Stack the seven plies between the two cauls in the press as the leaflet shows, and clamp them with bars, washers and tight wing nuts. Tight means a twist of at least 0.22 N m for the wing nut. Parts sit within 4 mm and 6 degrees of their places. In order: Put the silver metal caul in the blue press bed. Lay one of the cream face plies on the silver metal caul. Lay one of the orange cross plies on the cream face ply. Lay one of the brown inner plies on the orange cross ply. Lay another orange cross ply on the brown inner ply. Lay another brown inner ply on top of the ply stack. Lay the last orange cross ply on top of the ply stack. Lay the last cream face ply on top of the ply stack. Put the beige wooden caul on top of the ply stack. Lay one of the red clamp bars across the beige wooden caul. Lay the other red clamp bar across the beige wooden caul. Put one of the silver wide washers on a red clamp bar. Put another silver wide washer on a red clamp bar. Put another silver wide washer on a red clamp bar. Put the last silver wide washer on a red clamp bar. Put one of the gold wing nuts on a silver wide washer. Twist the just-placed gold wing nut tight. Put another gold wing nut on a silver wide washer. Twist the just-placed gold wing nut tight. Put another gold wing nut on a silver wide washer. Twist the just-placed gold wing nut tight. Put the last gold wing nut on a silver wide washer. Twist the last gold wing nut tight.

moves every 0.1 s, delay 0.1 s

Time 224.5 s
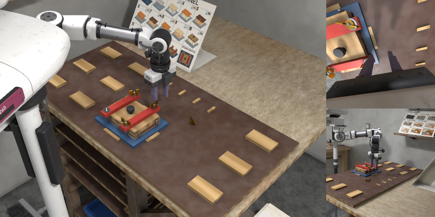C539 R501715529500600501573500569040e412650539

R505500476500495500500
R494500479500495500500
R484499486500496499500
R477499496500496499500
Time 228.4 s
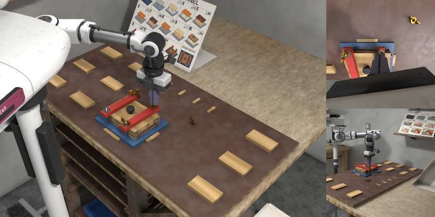C539 R495712520501600501572500431003e407655540

R500500500501535500500
R500500500500514500500
hold
hold
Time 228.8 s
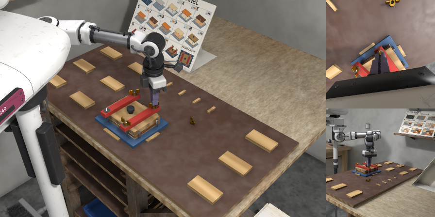C539 R495712520501600501538501407003e407655540

R500500501500524500500
R500500500500547500500e501503500
R500500501500558500500
R500500501501555500500
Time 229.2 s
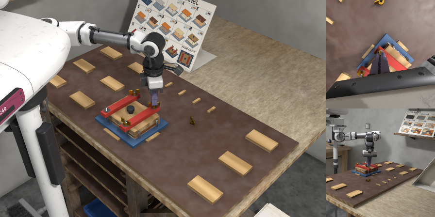C539 R495712520501600501496501400003e407657540

R500500501501536500500
hold
R500500501500503500500
hold
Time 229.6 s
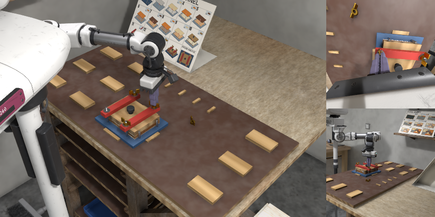C539 R495712520501600501456501410003e407659540

hold
R500500501501524500500e500498500
R500500501501548500500
R500500501500558500500e501502500
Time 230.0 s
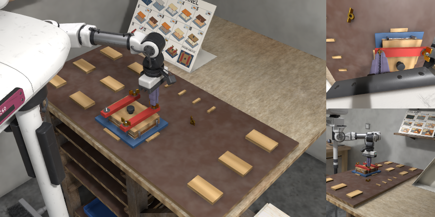C539 R495712520501600501437501423004e407659540

R500500501500555500500
R500500501500536500500
R500500501501515500500
hold
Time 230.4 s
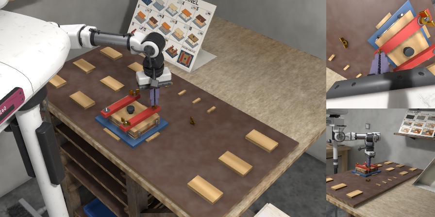C539 R495712520501600500404501474004e407660541

hold
R500500501500524500500e500501500
R500500501500548500500
R500500501500558500500e501503500
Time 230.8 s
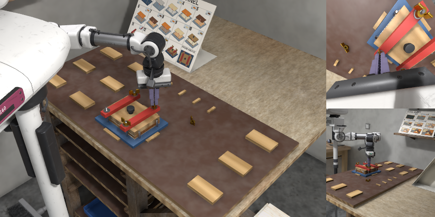C539 R495712520500600500400500506004e407661541

R501500501500555500500
R501500501500536499500
R501500501500515499500
hold
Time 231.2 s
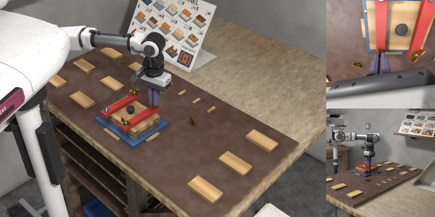C539 R495713520501600500415501553006e407662541

hold
R501500501501521500500e500496500
R501500501501541500500
R501500501500550500500
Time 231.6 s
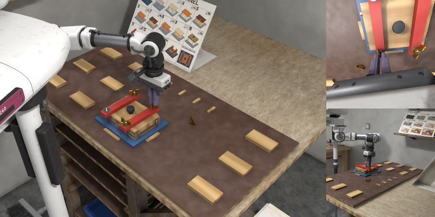C539 R495713520500600500427500568007e407662541

R501500501500548500500e501502500
R500500500500532500500
hold
R500500500
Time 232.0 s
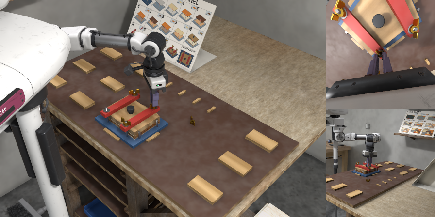C539 R495713520500600500470500595013e408663541

hold
R500500500500505499500
R500500500500516500500
R500500500500525500500
R500500500500520500500
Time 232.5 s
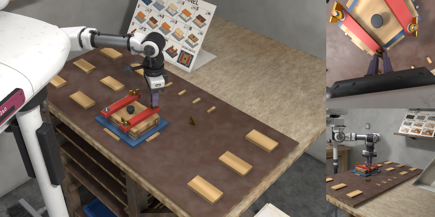C539 R495713520500600500482500598016e408663541

hold
hold
R500500500500504500521
hold
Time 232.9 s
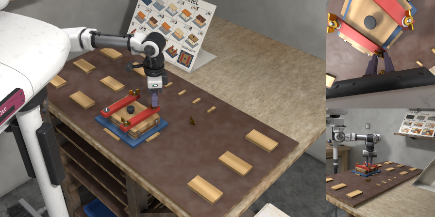C539 R495713520500600500491500600019e407664541

hold
hold
hold
hold
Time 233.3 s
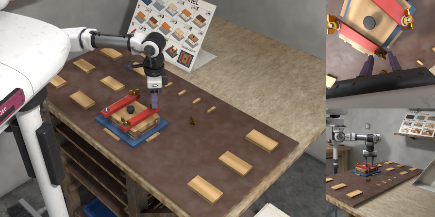C539 R495712520500600500494500600040e407664541

R500499500
R500494500500499500500
R502488500500497500497e501490500
R508486499500489500500
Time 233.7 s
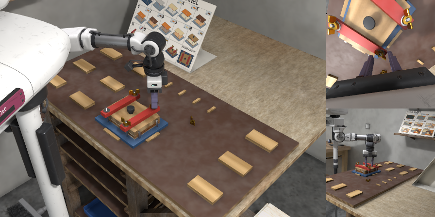C539 R495711520500600500494500600040e408662541

R515487499500478500500
R523494498500466501500
R530501498500456501500e530494498
R534506498500451500500e532493496
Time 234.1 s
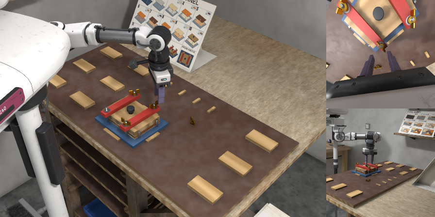C539 R503707520500600500458500591037e417659540

R535507498501448500500
R535508497501447500500
R536508497500447500500e534499492
R534510497500449500500
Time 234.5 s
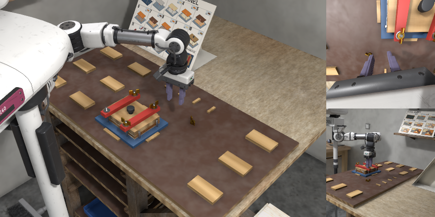C539 R517710519500600500407500537037e431658537

R531512498501454500500
R523519498501465500500
R515523499500478499500e513510496
R507522500500489499500e505508499
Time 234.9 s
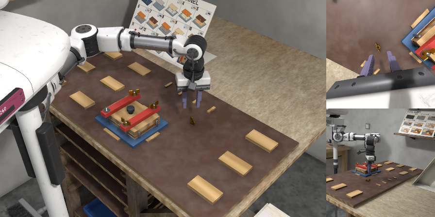C539 R529716518500600499402500479037e441661534

R502517500
R500510499
hold
hold
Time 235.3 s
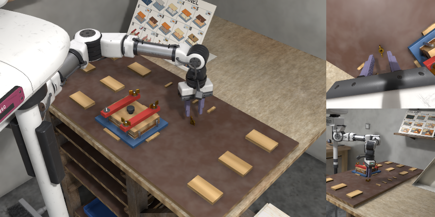C539 R530722518500600499404500473037e441663534

hold
R500506500500500500493
R499513500500499500500
R499518499
R500518500
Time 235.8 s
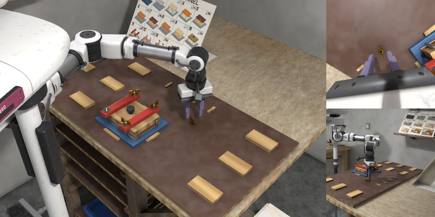C539 R530726518500600499404500472037e441666534

R500516500
R500513500
R500507500
R500502500
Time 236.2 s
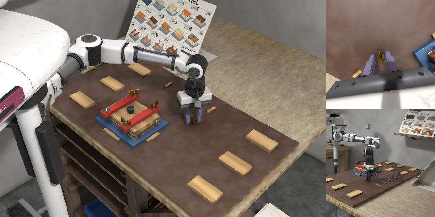C539 R530732518500600499404500472030e441669534

hold
R500500500500500500470
hold
hold
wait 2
